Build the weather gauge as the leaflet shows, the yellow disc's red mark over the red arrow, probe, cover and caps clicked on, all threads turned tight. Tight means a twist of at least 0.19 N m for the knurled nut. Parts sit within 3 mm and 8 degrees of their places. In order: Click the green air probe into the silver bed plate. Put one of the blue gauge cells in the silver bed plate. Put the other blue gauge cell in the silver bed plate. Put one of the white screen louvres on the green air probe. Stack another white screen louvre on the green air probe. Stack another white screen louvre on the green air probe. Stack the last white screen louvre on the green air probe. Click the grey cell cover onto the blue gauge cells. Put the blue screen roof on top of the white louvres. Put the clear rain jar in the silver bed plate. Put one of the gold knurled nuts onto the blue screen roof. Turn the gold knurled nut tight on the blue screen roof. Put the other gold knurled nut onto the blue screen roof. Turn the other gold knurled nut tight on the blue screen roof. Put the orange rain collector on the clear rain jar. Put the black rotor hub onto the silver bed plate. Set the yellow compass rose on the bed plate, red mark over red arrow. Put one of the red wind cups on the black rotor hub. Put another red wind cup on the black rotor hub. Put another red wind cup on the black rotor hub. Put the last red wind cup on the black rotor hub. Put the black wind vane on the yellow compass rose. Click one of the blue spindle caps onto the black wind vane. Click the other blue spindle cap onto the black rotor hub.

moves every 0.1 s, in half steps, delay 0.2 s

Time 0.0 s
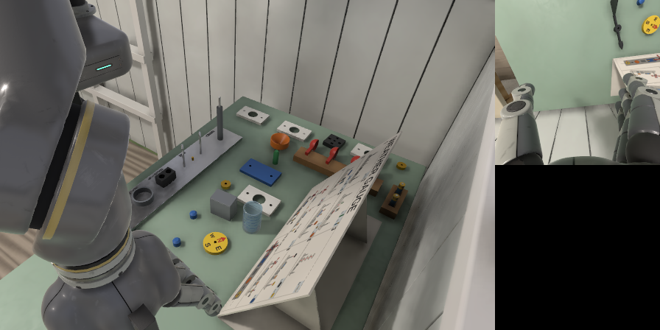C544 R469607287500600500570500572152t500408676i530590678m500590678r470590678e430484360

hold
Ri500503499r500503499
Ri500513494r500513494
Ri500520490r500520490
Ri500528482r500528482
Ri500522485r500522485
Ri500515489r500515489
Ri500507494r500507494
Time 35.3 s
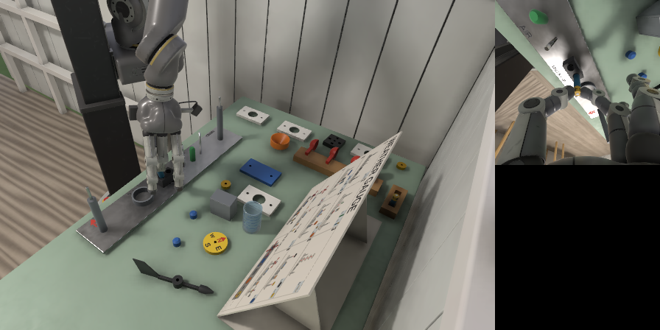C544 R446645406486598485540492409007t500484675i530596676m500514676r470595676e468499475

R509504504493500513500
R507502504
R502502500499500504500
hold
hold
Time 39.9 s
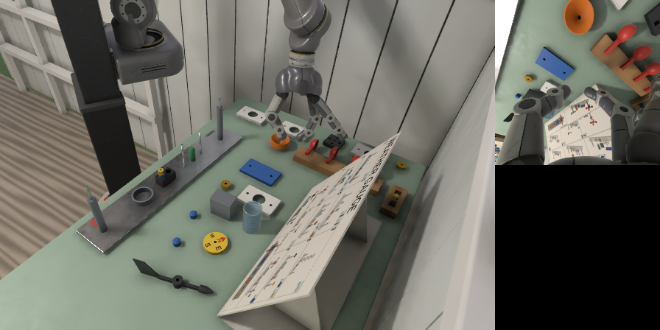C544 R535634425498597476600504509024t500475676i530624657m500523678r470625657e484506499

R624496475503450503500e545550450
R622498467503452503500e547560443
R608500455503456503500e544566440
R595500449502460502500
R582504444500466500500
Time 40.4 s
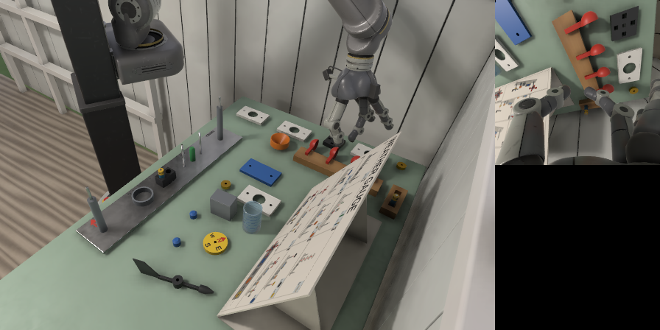C544 R570634421503598480583508555024t500475676i530624657m500523678r470625657e497520487

R564512438500474500500
R555518434500478500500
R541520431500484500500
R523520429500490498500
R513522431498494498500
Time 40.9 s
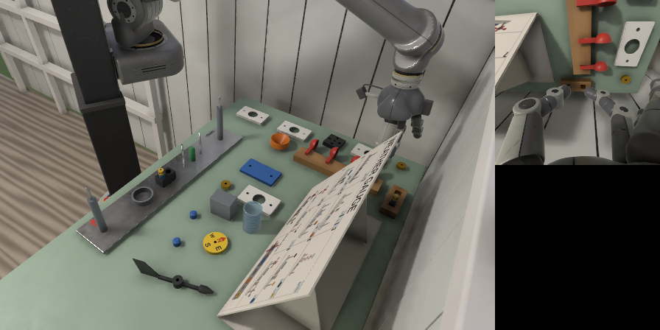C544 R591636406505598483563510577024t500475676i530624657m500523678r470625657e507543470

R507526446
R505530466
R504520482
R501506494
hold
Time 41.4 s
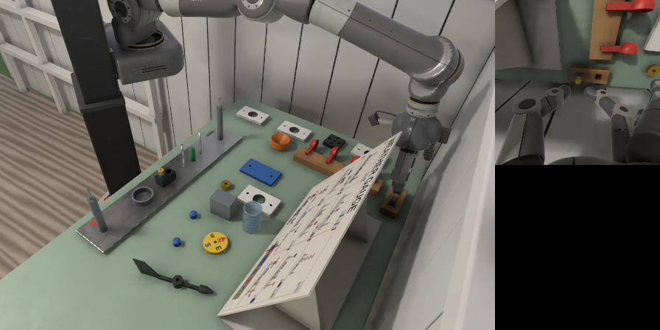C544 R595643391506598483558510580024t500475676i530624657m500523678r470625657e508564456

hold
R502510502500498500500
R502520502
R500530502
R500532502
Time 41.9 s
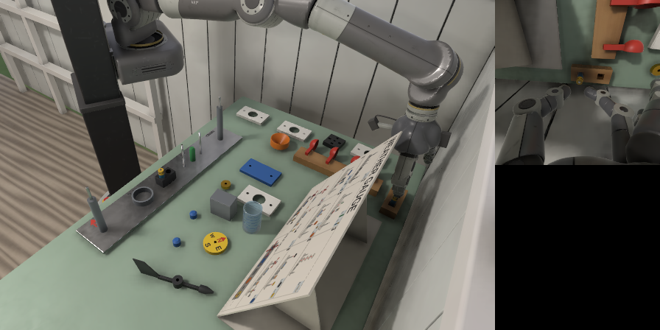C544 R595644390506598483558510581024t500475676i530624657m500523678r470625657e508565455

R500528500
R500522500t500504500m500496500
R500514500m500495500
R500508500t500504500
R500504500t500501500m500499500
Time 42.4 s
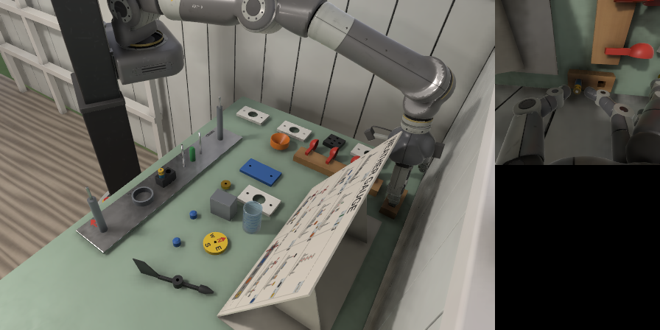C544 R595652390506598483558510581023t500476676i530624657m500522678r470625657e509569455

Rt500506498i500498503m500490496r500497503
Rt500502500i500501500m500498500r500500499
Rt500505499i500498502m500493498r500498502
Rt500513495i500494505m500481492r500496503
Rt500522490i500493506m500467482r500495504
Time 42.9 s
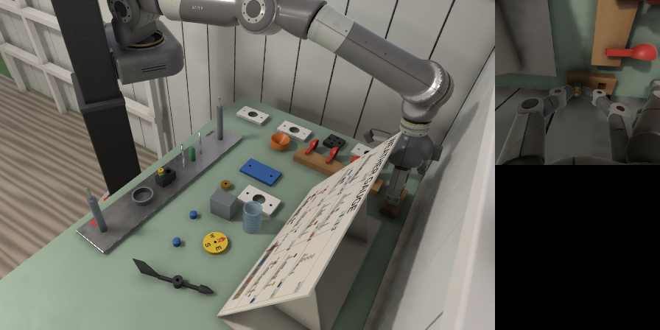C544 R595653390506598483558510581011t500481675i530624658m500515677r470624658e509569455

Rt500523488i500492506m500466480r500492506
Rt500523489i500492506m500465480r500492506
Ri500492506r500492506
Ri500492505r500492505
Ri500492505r500492505
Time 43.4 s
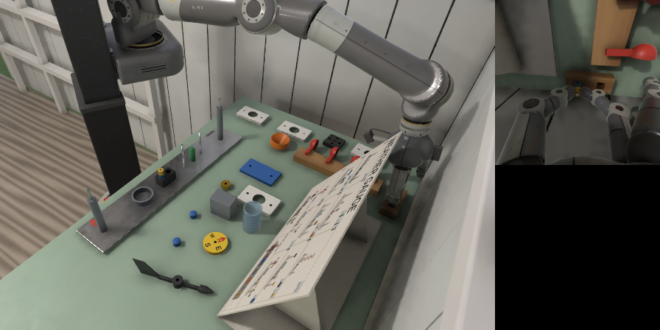C544 R595653390507598483558510581007t500483674i530615665m500514676r470615665e509569455

Ri500492505r500492505
R500498500i500492505r500492505
R500494500i500492504
R500490500
R500484500
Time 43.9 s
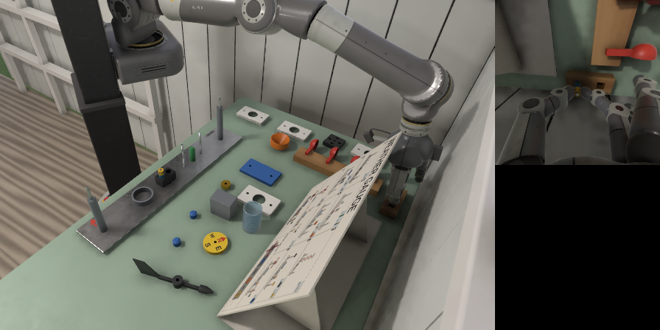C544 R595653390507598483558510581007t500483674i530603673m500514676r470603673e509569455

R499478504i500497501
R498468520
R496460540
R489458561502504500500
R478464573502508500500
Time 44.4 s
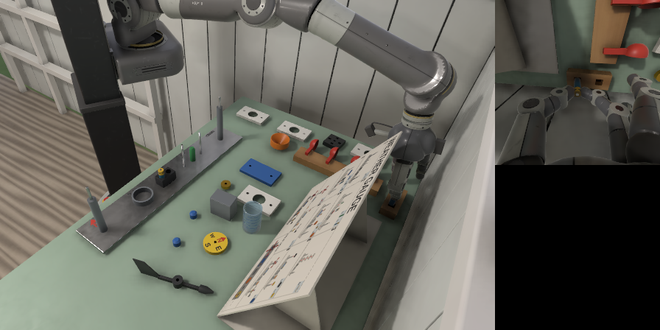C544 R595648392507598483558510581007t500483674i530596676m500514676r470599675e509564457

R467470577502512500500
R450476573502518502500
R432482567503522503500e476420564
R415488562503528503500
R398492556505536503500
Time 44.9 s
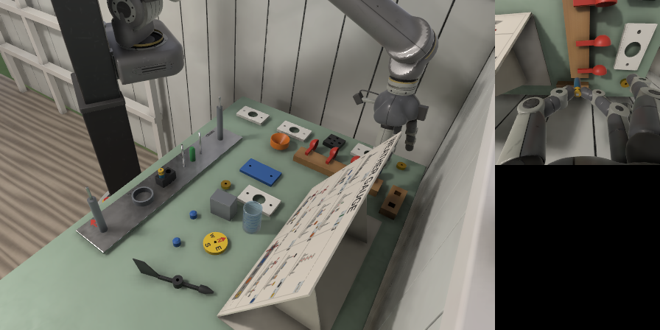C544 R587639411506598483565509575007t500483674i530595676m500514676r470599675e506537473

R386496545506540501500
R381498532506540501500
R379498521505542503500
R377498511505544503500
R377498502506544501500
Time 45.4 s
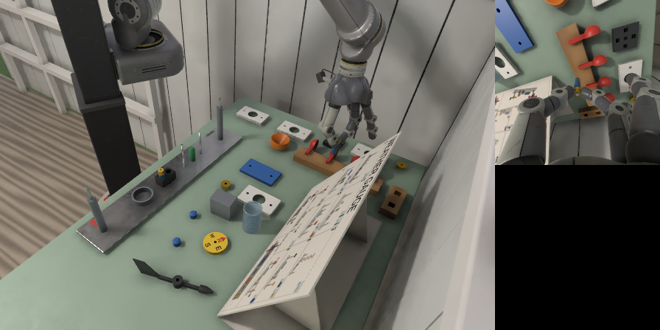C544 R559637425501599487586506550007t500483674i530595676m500514676r470599675e493516487

R376498496506542499500
R375498490506542499500
R377498484506544501500e460470498
R377498480504544501500e462474496
R379498480504542499500e457474489
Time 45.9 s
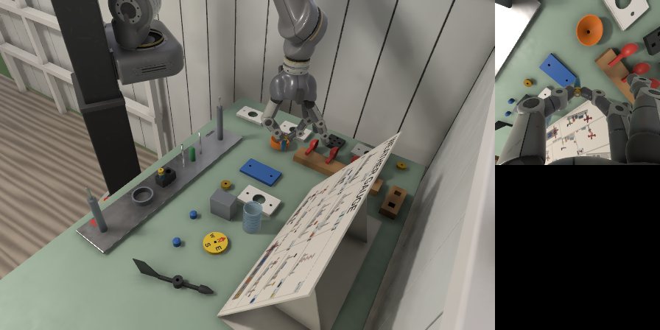C544 R524636425498600492599503511007t500483674i530595676m500514676r470599675e478503488

R378498476504542499500
R379498474504542499500
R379498474502542498500
R379498474503542497500
R379500474503542497500
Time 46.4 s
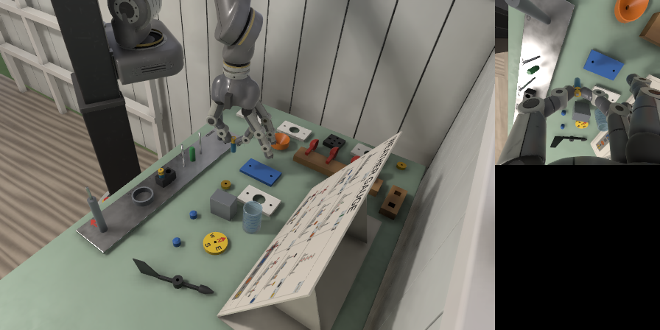C544 R490636419498600497595501470007t500483674i530595676m500514676r470599675e466495485

R381502473502540498500
R395514476500536498500
R414530480500530498500
R446540484500518500500
R477542491500508502500
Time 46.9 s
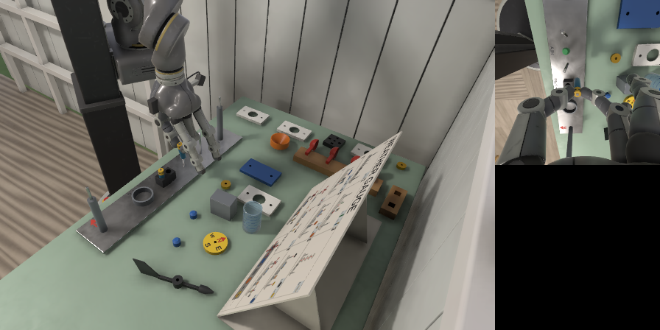C544 R458637412502600499576498436007t500483674i530595676m500514676r470599675e456493477

R495528497
hold
R500500500
hold
hold
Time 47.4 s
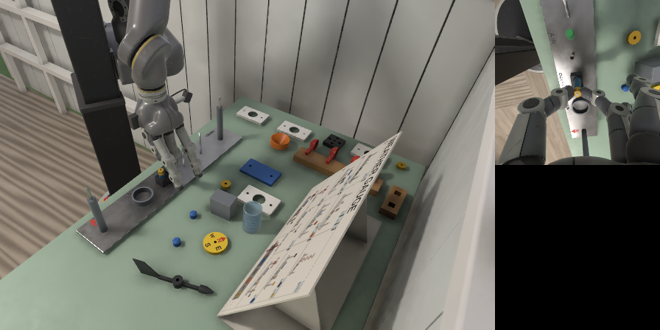C544 R450645410501600499570499429007t500483674i530595676m500514676r470599675e459497468

R498502500502500498500
R498504500503500497500
R497504497503500497500
R497504497
R497504497
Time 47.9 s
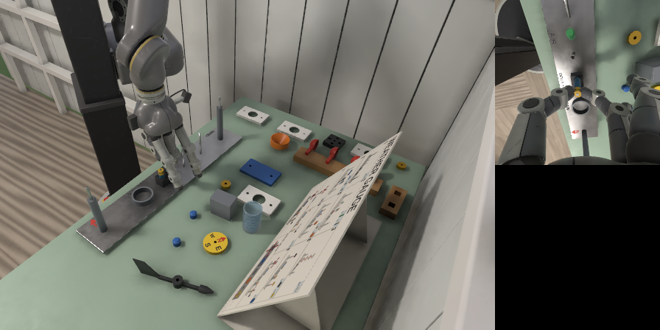C544 R450646409503600500570498429007t500483674i530595676m500514676r470599675e458497467

R498504498
R502506500495500505500
R505506505490500510500t500521490m500464479
R507502508492500509500
hold
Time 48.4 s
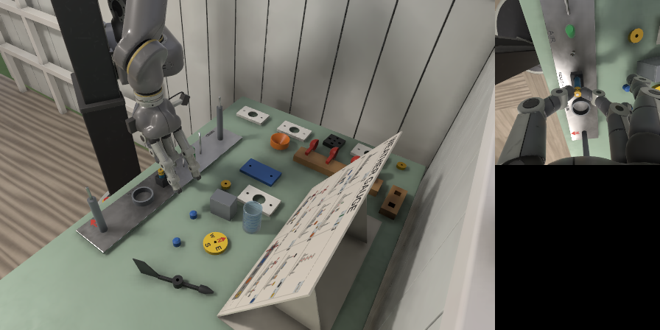C544 R450647409502600500571498429007t500483674i530595676m500514676r470599675e459498466

hold
hold
R500500500
R502504500495500503500
R502508502492500507500
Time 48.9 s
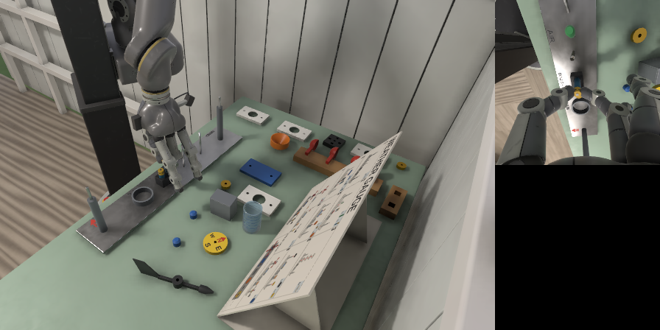C544 R450648410498600496571499429007t500483674i530595676m500514676r470599675e461497468

R503508505492500507500
R502506502495500505500
R502506502495500505500
R502506502
R502506502498500502500
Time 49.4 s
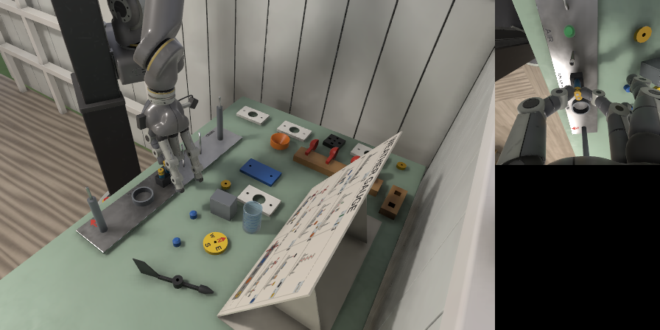C544 R451649410494599491570498429007t500483674i530595676m500514676r470599675e464498470

R500508500
R500510500
R500510500
R500510500
R500510500
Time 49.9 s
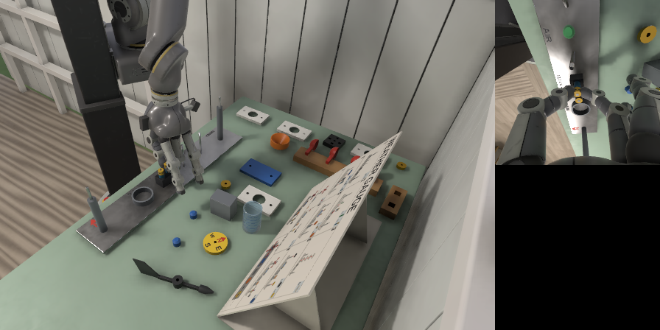C544 R451651410492599489571498429007t500483674i530595676m500514676r470599675e466499470

hold
hold
hold
R500506500498500502500
hold
R500506500498500502500
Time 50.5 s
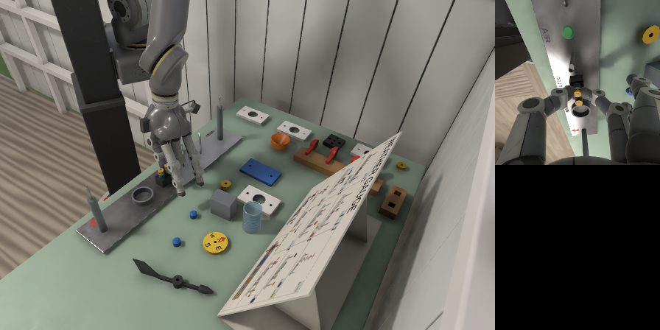C544 R451653410492599489571498429007t500483674i530595676m500514676r470599675e466500469

hold
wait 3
R498506498
hold
hold
R500504498t500513495m500477489
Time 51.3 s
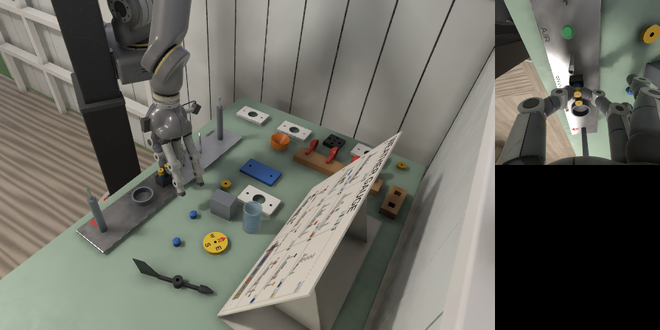C544 R451653410491599487571497429007t500483674i530595676m500514676r470599675e467500469

Rt500502499m500496499
Rt500499500m500501500
Rt500498500m500502500
R500500498t500498500m500502500
R500490500
R500470502t500499500m500501500e500490531
R500456502i500504498m500502500r500503498
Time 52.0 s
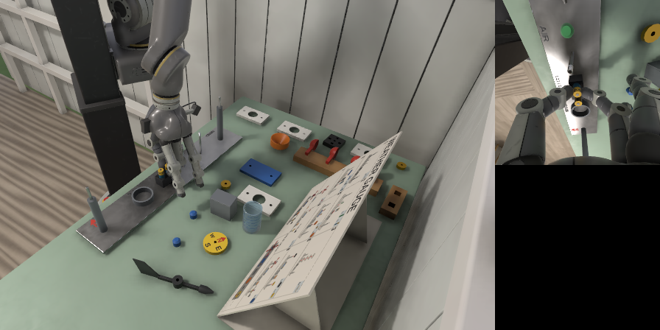C544 R451653410491599487571497429012t500480674i530595676m500516676r470599675e467500469

R500468502t500498501i500515492m500503501r500513492
Rt500497501i500517491m500504501r500519487
Rt500497501i500516490r500519487
Rt500497501i500515489m500503501r500513490
Ri500512490r500508494
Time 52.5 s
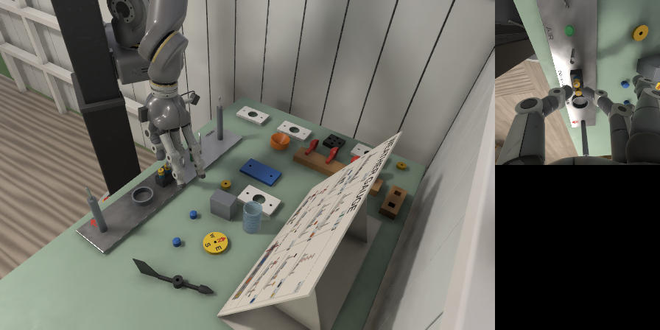C544 R451646410492599487571497429017t500479675i530607670m500519677r470610669e466497476

Ri500509493
Rr500502498
Rt500490504i500497502m500510503r500496503
Rt500467507i500485511m500527505r500490508
Rt500444504i500475517m500551504r500481513
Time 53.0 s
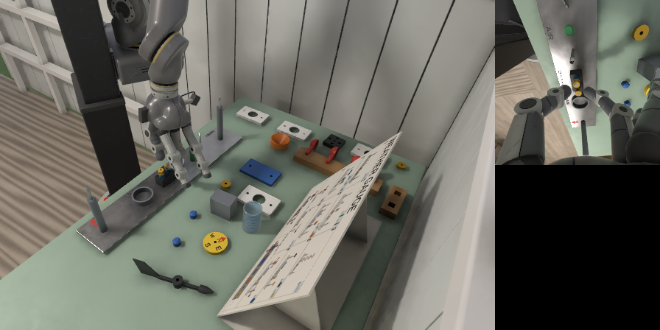C544 R451646410491599487571497429022t500476676i530624657m500522678r470623659e466498476

Rt500444498i500472516m500552499r500476513
Rt500456493i500479511m500538496r500481509
Rt500477493m500524494
Rt500489496
hold
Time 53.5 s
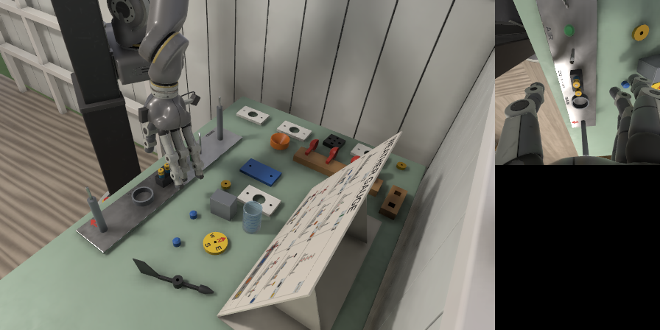C544 R451646410491599487571497429136t500418680i530594676m500578682r470594678e466498476

R502496502500498500500t500501499i500495500m500497499r500495500
R516482510500490500500t500511499i500487500m500488500r500488500
R537466520502480498500i500488500m500488500r500488500
R563458538502464498500t500510499i500489500m500489500r500489500
R582458554504450499500t500508500i500488500m500489500r500489500
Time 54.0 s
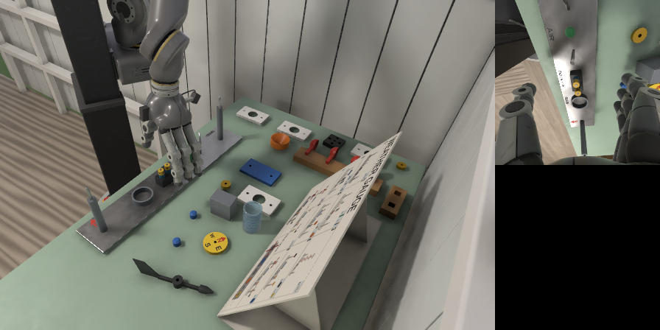C544 R452644411492599487573497432148t500412677i530585678m500584678r470585679e465496478

R592458567504444499500t500507500i500488500m500489500r500489500e426468550
R592456575505440497500t500506500i500489500m500489500r500489500e415470535
R585456580507440497500t500507500i500488500m500489500r500489500e417476523
R582456585506440499500t500507500i500488500m500489500r500489500
R577456590506440501500t500508500i500488500m500489500r500489500
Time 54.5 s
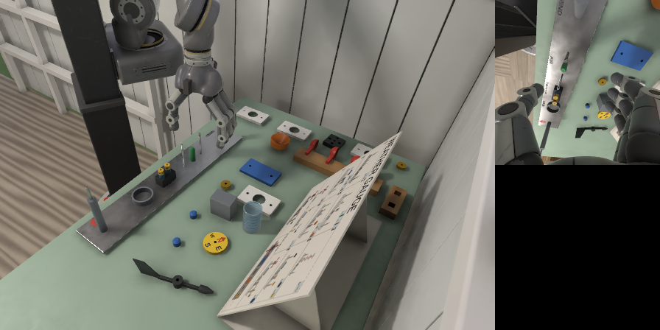C544 R474632427500599488596497472117t500426676i530566678m500567678r470567678e448488492

R572456595506440501500t500509500i500488500m500489500r500489500
R565458598508440502500t500510500i500490500m500488500r500488500
R560460603508440502500t500511500i500495500m500495500r500495500
R554472610508438502500t500511500i500496500m500495500r500495500
R549486615506436501500t500511500i500498500r500497500
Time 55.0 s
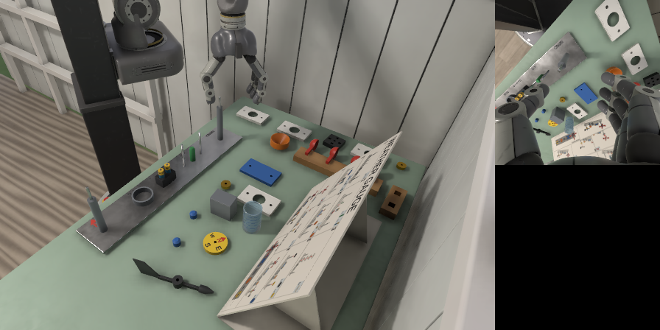C544 R495620452504600494595498530090t500436676i530549678m500550678r470551678e429485493

R542518611505440503500t500510500
R530552600505446503500t500501500i500498500m500497500r500497500
R521586576505460503500t500509499i500493499m500493499r500493499
R510608547504474501500t500501500i500499500m500499500r500499500
R504610521502488498500t500511498i500496499m500496499r500496499
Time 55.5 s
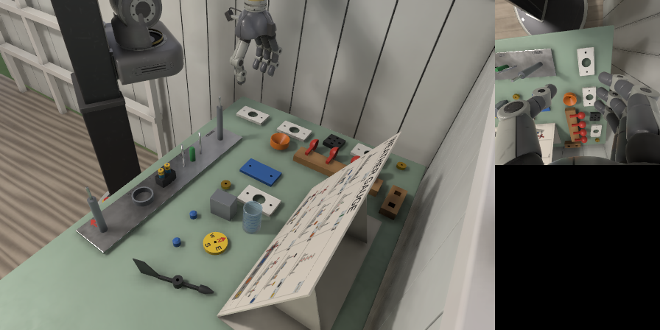C544 R507622482502600500564499577072t500449677i530545678m500545678r470545678e435485498

R501598506502496498500t500501499i500503500m500503500r500503500
R498576500m500503500
R498554498t500497500
R497528497
hold
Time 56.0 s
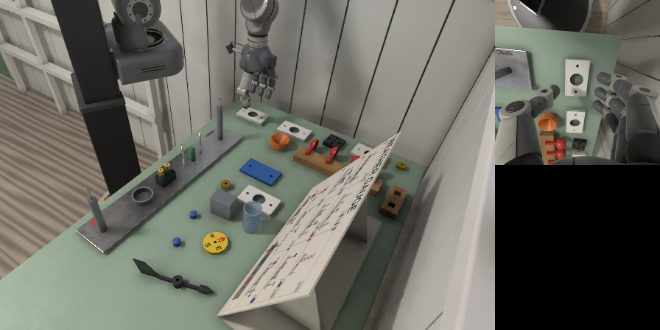C544 R509648489500600501553499585065t500455675i530543678m500543678r470543678e463494510

hold
hold
R502512500
R504524501500502500500
R504532501
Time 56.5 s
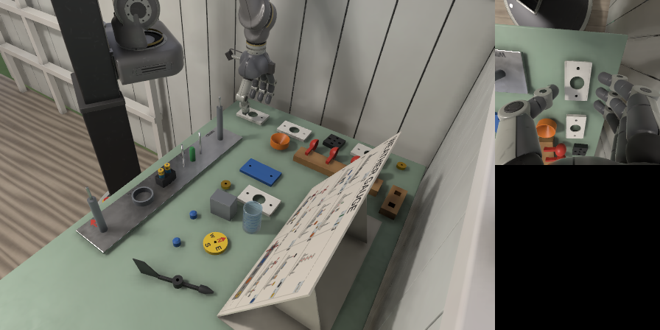C544 R508652489501600502554498584068t500453675i530544678m500545678r470545678e466495509

R500532500
R498528498
R500522500t500504500i500496500m500496500r500496500
R500514500t500505500i500495500m500495500r500495500
R500508500
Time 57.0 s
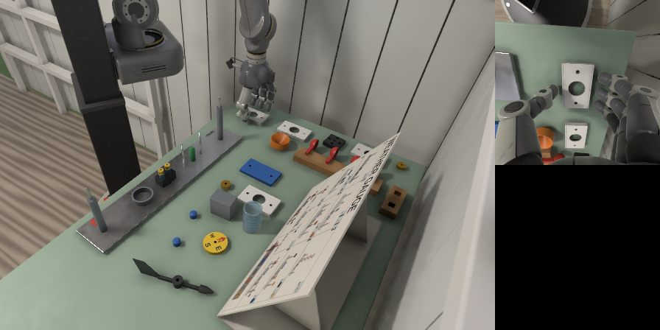C544 R509660489501600501554498584068t500453675i530544678m500545678r470545678e475500507

R500504500t500501500i500500501m500499500r500499500
Rt500507500i500497500m500497500r500497500
Rt500513498i500494499m500493499r500494499
Rt500522495i500489498m500489498r500489498
R500502502t500527492i500486497m500486497r500486497
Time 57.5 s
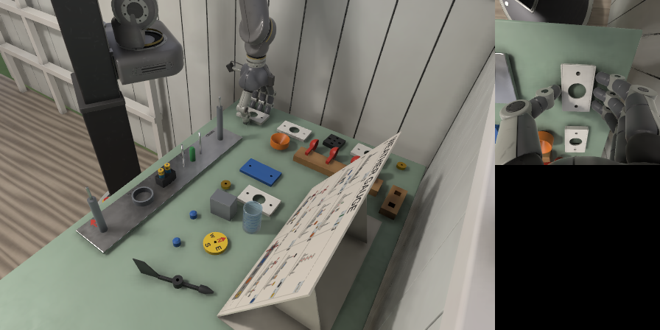C544 R509662489501600501555499584060t500457675i530541678m500540678r470540678e477501507

Rt500525493i500486497
Rt500525493i500485497m500485497r500485497
Rt500525493
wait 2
R500496502
R500490502
R500484500
